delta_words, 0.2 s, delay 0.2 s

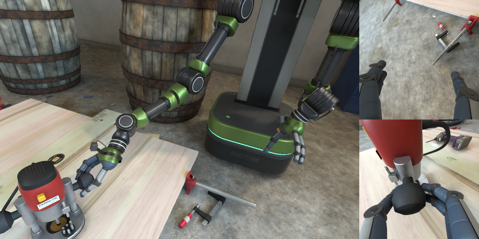R -283 551 451, -70 55 -46, -55 -1 83, 44, tips 0 -50 151, 12 12 144, -12 11 144. L 424 468 556, -35 76 -54, -29 46 84, 126, tips 0 75 145, 12 -74 147, -12 -74 147. Camera 773, 4 53 85, 100 -8 0

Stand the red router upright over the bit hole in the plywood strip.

R right 10 up 4 away 39 ccw 12 close 16t500523500i500483492m500483490 L right 0
